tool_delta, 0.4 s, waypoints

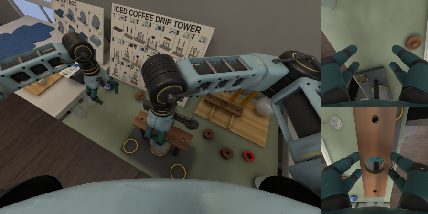R 6 383 156, 0 100 0, -46 0 -89, 50, tips 19 -32 131, 19 34 131, -19 34 131, -19 -33 131. L -238 443 341, 0 100 0, 71 0 71, 62, tips 19 39 131, 19 -39 131, -19 -39 131, -19 39 131. Base. Head 0 58. Camera 1334, 0 85 53, 100 0 0

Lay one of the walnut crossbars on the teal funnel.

R495507503499499500485t500513498i500480495m500483497r500517496 L500500500500500500501i500500500m500500500r500500500 B500500500 E499499
